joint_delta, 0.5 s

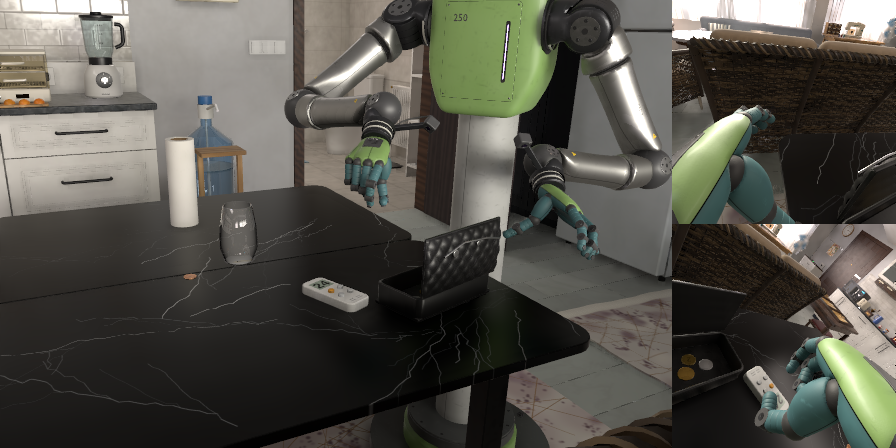R joints 48 29 -68 107 12 -66 57, 567 -16 909, 25 8 -96, 92 29 27, 17, tips 31 30 110, 16 81 113, 6 43 84, -10 39 70, -22 39 61. L joints -14 28 -21 125 -34 -71 119, 455 270 860, 69 -17 -70, -36 -92 -13, 96, tips 15 32 111, 21 -125 111, 4 -126 112, -12 -126 109, -30 -122 87. Camera 1508 502 1223, -80 -51 -31, -54 84 2

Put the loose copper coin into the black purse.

R500500500500500500500510t535571461i510559488m498601526r493600532l480577532 L500500500500500500500499t500500500i500500500m500500501r500500500l500500500
